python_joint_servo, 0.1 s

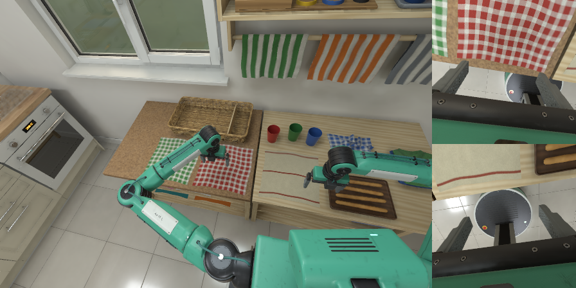R joints 101 31 -82 123 105 -96 92, 418 -73 244, 0 0 -100, 1 -100 0, 108. L joints 89 72 -80 115 93 -98 43, 495 391 185, 0 0 -100, 0 -100 0, 110. Torso joints 542. Base. Camera 19 180 1038, 55 22 -80, 23 -97 -11
right.servo_j([1.759, 0.549, -1.439, 2.149, 1.832, -1.676, 1.610])
right.gripper.move(0.108)
left.servo_j([1.547, 1.263, -1.395, 2.010, 1.629, -1.710, 0.751])
left.gripper.move(0.110)
torso.move(0.542)
base.move(0.000, 0.000, 0.000)

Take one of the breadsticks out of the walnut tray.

right.servo_j([1.743, 0.574, -1.439, 2.159, 1.818, -1.679, 1.532])
right.gripper.move(0.101)
